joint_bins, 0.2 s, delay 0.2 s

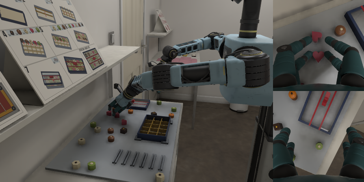R joints 105 86 -116 122 -101 56 -76, 462 -315 944, 38 18 -91, 42 -91 0, 112, tips 19 -66 131, 19 66 131, -19 66 131, -19 -66 131. L joints 80 -4 -109 56 -125 42 -30, 629 -104 866, 59 -25 -76, -39 -92 0, 25, tips 19 21 131, 19 -21 131, -19 -21 131, -19 21 131. Torso joints 710. Base. Camera 250 999 1364, 22 -92 -32, -97 -23 1

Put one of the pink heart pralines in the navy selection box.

128 128 128 128 128 128 128 255 128 128 128 128 128 128 128 128 128 128 128 128 131 130 129 132 129 130 128 21 128 132 129 128 121 131 128 122 130 128 134 130 128 128 128 128
